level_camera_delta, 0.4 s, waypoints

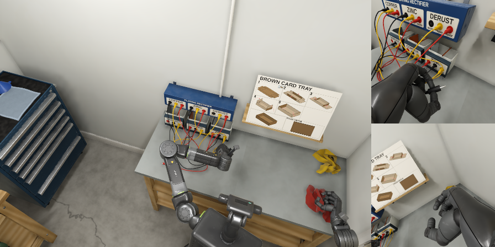R 609 1230 482, -53 43 74, 81 0 58, 10, tips 18 29 106, 18 65 108, 6 43 74, -10 40 66, -21 39 59. L 252 1440 847, 55 77 33, 55 -4 -83, 2, tips 18 -35 106, 20 -57 108, 6 -45 63, -10 -43 55, -22 -42 51. Base. Camera 1602, -1 81 59, 100 1 0

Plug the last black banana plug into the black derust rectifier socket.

R500500500500500500501t499500500i500500500m500501499r500500500l500500500 L425452572474456503498t501492497i500508495m500500500r500500500l501501501 B500500500
